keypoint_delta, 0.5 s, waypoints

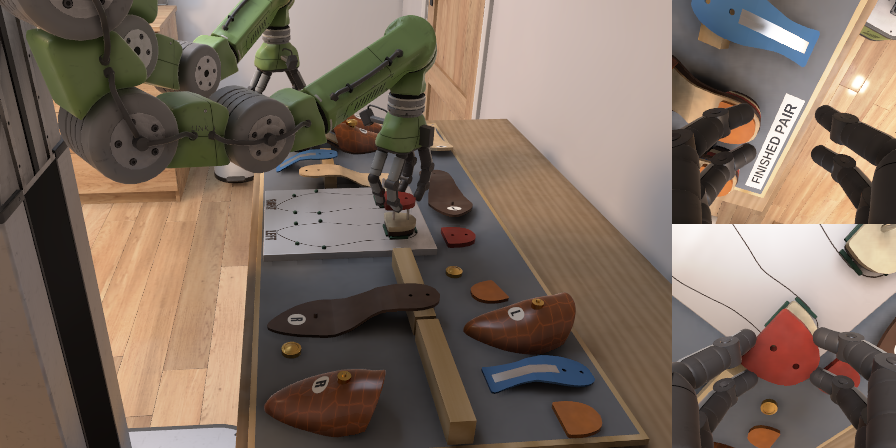R 113 467 958, -1 100 -1, 65 1 76, 43, tips 19 -29 147, 18 30 147, -18 29 146, -18 -30 146. L -125 441 1341, 0 100 0, -89 0 -45, 47, tips 19 31 147, 18 -31 147, -18 -31 147, -18 32 146. Base. Camera 565, 0 48 88, 100 -1 0

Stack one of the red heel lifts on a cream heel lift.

R505506505512500515493498492t499505499i500496499m500493499r500502500 L499500500t500499500i500500500m500499500r500499500 B500500500
